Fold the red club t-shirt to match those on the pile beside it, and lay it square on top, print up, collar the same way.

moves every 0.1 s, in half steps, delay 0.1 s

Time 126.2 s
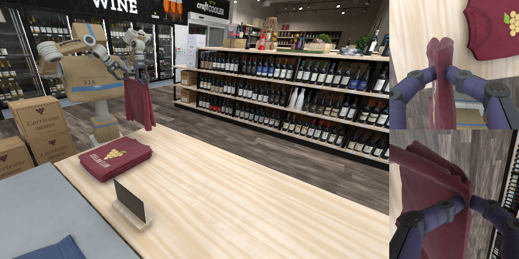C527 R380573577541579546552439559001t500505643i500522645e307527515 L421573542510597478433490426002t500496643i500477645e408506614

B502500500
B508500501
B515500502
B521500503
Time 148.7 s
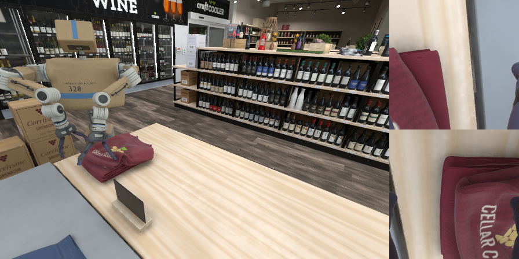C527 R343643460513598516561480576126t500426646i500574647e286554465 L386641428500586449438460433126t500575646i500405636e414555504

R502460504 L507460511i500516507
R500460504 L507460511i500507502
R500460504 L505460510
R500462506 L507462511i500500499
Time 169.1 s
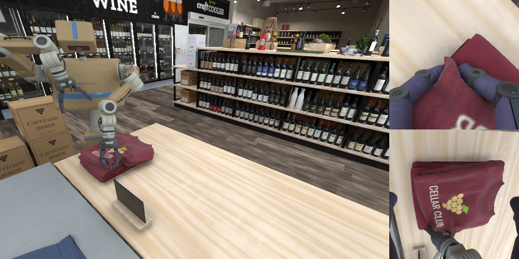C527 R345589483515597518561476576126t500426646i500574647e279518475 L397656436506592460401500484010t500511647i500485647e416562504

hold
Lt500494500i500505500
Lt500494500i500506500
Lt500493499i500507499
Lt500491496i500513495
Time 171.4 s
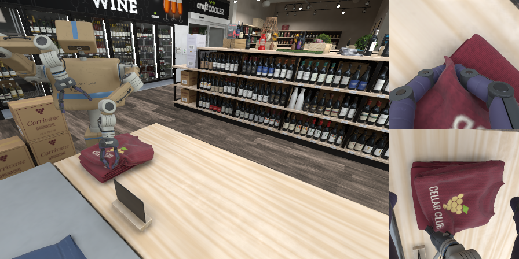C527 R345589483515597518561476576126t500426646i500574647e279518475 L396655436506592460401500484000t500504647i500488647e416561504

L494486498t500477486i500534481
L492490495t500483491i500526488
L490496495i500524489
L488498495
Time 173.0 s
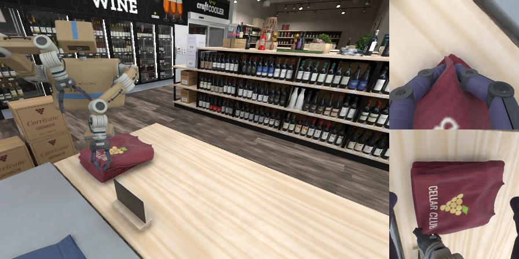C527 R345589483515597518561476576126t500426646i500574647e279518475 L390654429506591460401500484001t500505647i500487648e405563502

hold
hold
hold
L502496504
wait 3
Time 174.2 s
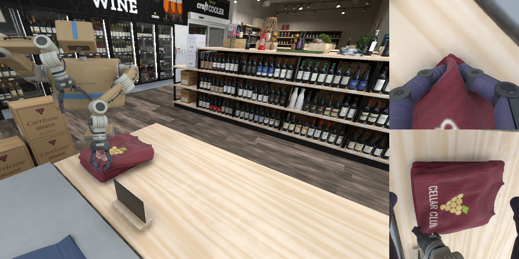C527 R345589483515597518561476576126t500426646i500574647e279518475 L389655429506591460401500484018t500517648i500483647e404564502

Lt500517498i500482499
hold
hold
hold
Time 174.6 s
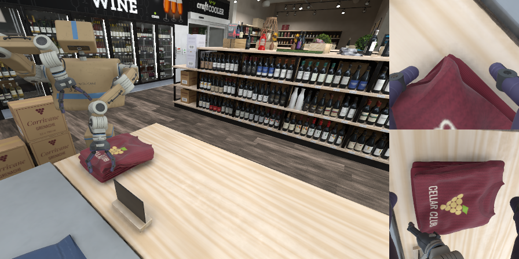C527 R345589483515597518561476576126t500426646i500574647e279518475 L389655429506591460401500484083t500550646i500450647e404565502

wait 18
L500486502
L500474502
L500470502
L500472500
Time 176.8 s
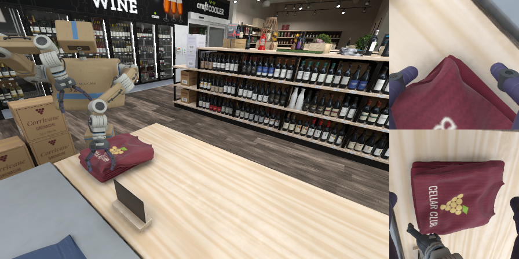C527 R345589483515597518561476576126t500426646i500574647e279518475 L389652428506591460401500484084t500550646i500450647e405562502

L500472500
L500472500
L502472502
L504470502
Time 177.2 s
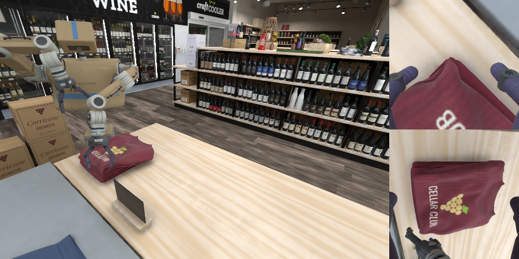C527 R345589483515597518561476576126t500426646i500574647e279518475 L389647428506591460401500484084t500550646i500450647e405559502

L515472509502494500500
L531472517504488500500
L538472521504484502500
L538472523504484502500
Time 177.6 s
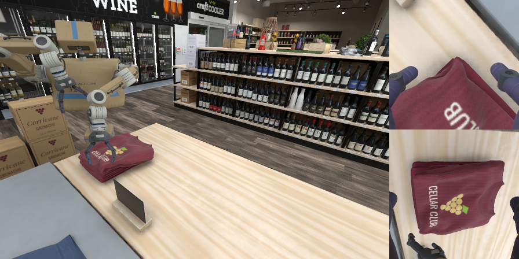C527 R345589483515597518561476576126t500426646i500574647e279518475 L394641430508592462402500478084t500550646i500450647e410554503

L538472521504484500500
L536474521504484500500
L536474521504484500500
L538472523506486500500
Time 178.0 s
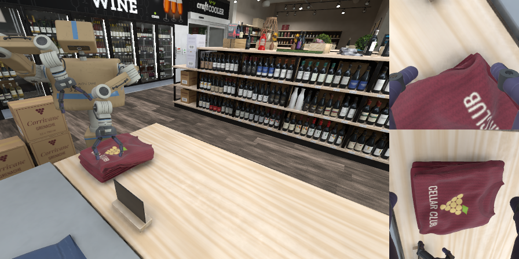C527 R345589483515597518561476576126t500426646i500574647e279518475 L401636433511593464405499468084t500550646i500450647e414551504

L538472521506486500500
L536474521504484500500
L536474521504484500500
L536474521504484502500
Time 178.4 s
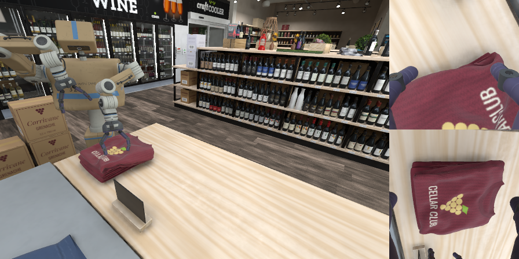C527 R345589483515597518561476576126t500426646i500574647e279518475 L411630438515594469410500456084t500550646i500450647e420546507

L534482523504486502500
L536490525504486502500
L532498525504486502500
L532498527504484500500
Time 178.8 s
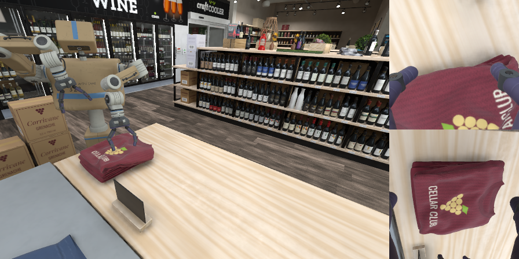C527 R345589483515597518561476576126t500426646i500574647e279518475 L418628442516595473415499448084t500550646i500450647e424545509

L532498527502484500500
L534496525502486502500
L534496525504486502500
L532498525504486502500
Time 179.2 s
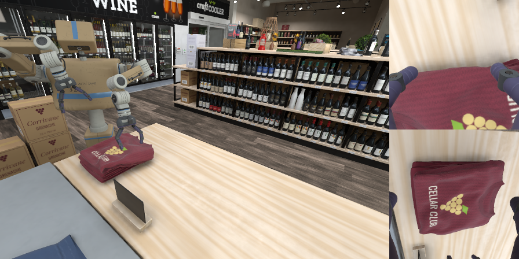C527 R345589483515597518561476576126t500426646i500574647e279518475 L427628447518596477422499437084t500550646i500450647e430544512

L532498525502486502500
L532496525502486500500
L532496525504484500500
L530496525504484502500
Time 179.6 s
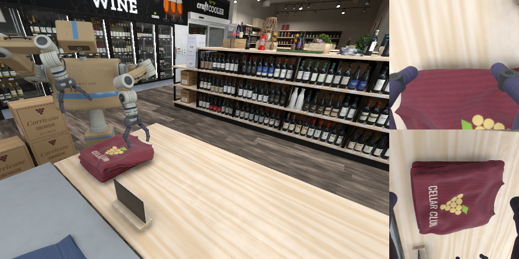C527 R345589483515597518561476576126t500426646i500574647e279518475 L433628452518596480428500430084t500550646i500450647e434544515

L532496525502486502500
L530496525502488502500e509490509
L517498515502492500500
L502496506
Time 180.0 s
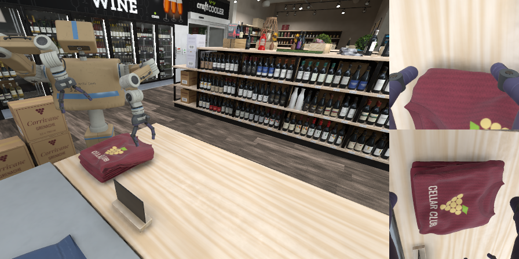C527 R345589483515597518561476576126t500426646i500574647e279518475 L441628457519597485437500422084t500550646i500450647e438543518

hold
hold
hold
hold
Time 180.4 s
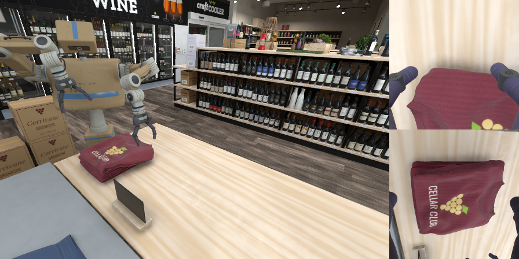C527 R345589483515597518561476576126t500426646i500574647e279518475 L441628457519597485437500422084t500550646i500450647e438543518

hold
L496496502
hold
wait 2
L496518502
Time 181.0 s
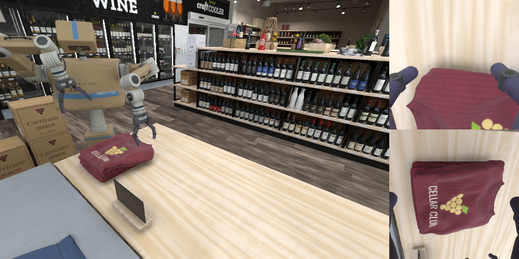C527 R345589483515597518561476576126t500426646i500574647e279518475 L441628457519597485437500422084t500550646i500450647e438543517

L494538500500500502500
L494546500
L494546500500500502500
L494544500
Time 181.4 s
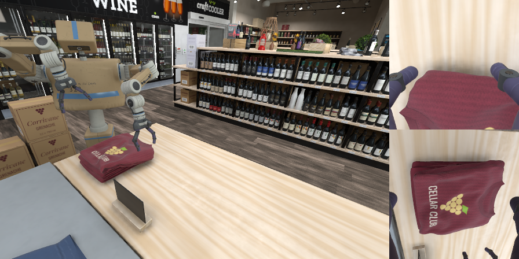C527 R345589483515597518561476576126t500426646i500574647e279518475 L440636457518597486437500422084t500550646i500450647e437547516

L494544500
L494546498502500500500
L496544498502500502500
L496544500
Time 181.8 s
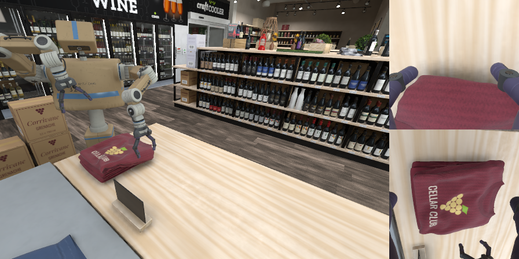C527 R345589483515597518561476576126t500426646i500574647e279518475 L440648456517598487437500422084t500550646i500450647e435556513

L494542502
L494536502
L494530503
L494526503
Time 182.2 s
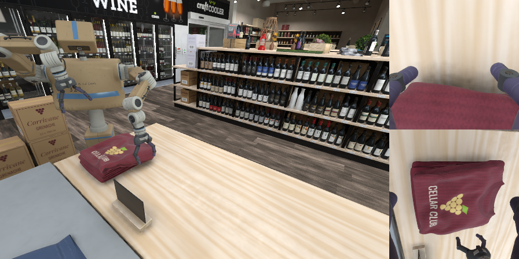C527 R345589483515597518561476576126t500426646i500574647e279518475 L439656455516598487437500422084t500550646i500450647e433560512

L494526505
L494524505
L494522505
L491512507
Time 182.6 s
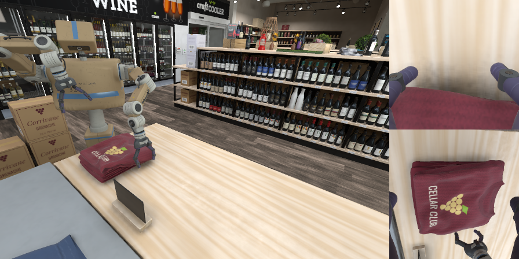C527 R345589483515597518561476576126t500426646i500574647e279518475 L438663456516598487437500422084t500550646i500450647e432565512

L489502509
L489496509
L487494511
L487494511
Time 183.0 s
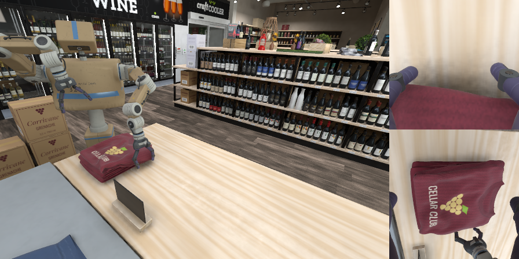C527 R345589483515597518561476576126t500426646i500574647e279518475 L436664457516598487437500422084t500550646i500450647e432566512

L489494511
L489492509
L489490509
L491490509
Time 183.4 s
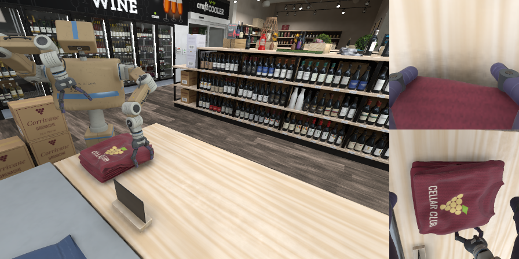C527 R345589483515597518561476576126t500426646i500574647e279518475 L434663459516598487437500422084t500550646i500450647e434564513

L491490507
L491490507
L491490507
L491490509
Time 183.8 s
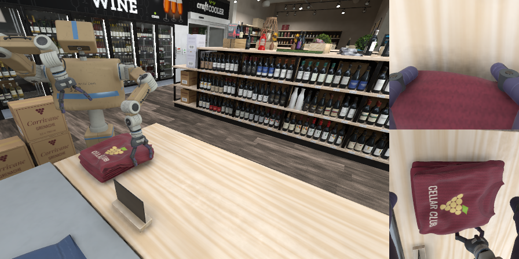C527 R345589483515597518561476576126t500426646i500574647e279518475 L433661460516598487437500422084t500550646i500450647e435563513

L489490509
L491488507
L491488507
L491490507
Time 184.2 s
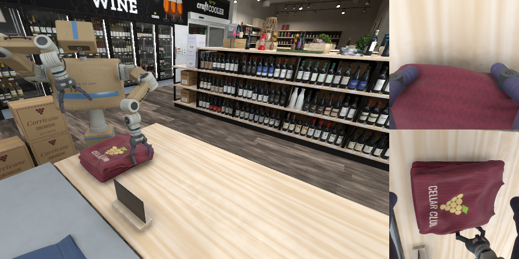C527 R345589483515597518561476576126t500426646i500574647e279518475 L431659461516598487437500422084t500550646i500450647e436562514

L491490507
L491488507
L491488507
L491490507
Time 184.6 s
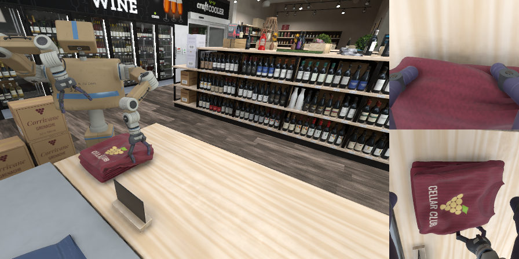C527 R345589483515597518561476576126t500426646i500574647e279518475 L430658462516598486437500422084t500550646i500450647e436561514

L493490507
hold
L496496504
hold
hold
